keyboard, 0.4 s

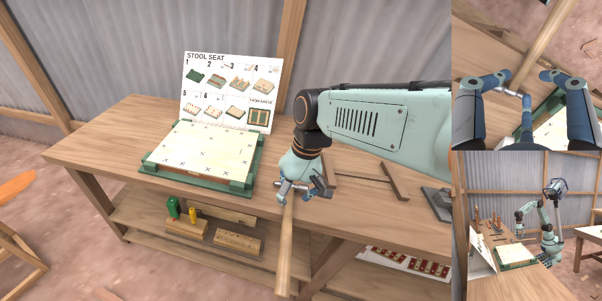R 172 428 320, 1 100 0, -96 1 28, 52, tips 0 -38 146, 28 16 146, -28 16 146. Base. Head 17 41. Camera 1277, 0 65 76, 100 0 0

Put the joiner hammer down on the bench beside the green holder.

> d1 f17 w5 z10 thumb 0 -3 0 index 5 3 1 middle -5 4 1
